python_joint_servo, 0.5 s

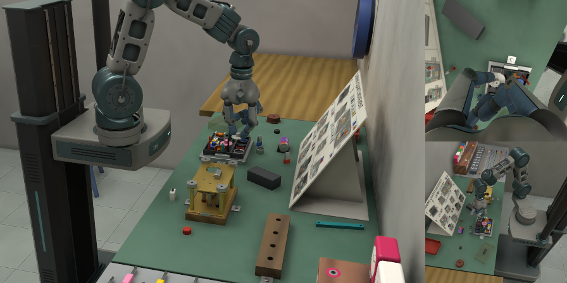R joints 65 -100 11 116 0 54 -111, 405 44 96, 0 1 -100, -83 56 0, 17, tips 0 -17 157, -23 0 98, 0 19 159, -21 0 124. Torso joints 534. Base. Camera 650 -1205 617, -23 89 -40, 97 26 2
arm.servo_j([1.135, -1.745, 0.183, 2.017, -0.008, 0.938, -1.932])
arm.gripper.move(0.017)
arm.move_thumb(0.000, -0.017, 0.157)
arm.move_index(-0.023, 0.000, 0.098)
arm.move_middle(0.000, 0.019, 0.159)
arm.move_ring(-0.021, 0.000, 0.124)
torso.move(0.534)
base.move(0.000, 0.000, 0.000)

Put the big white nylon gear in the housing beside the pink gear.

arm.servo_j([1.037, -1.884, 0.205, 2.080, -0.020, 0.850, -1.700])
arm.gripper.move(0.003)
arm.move_thumb(0.000, -0.012, 0.154)
arm.move_middle(0.000, 0.009, 0.155)
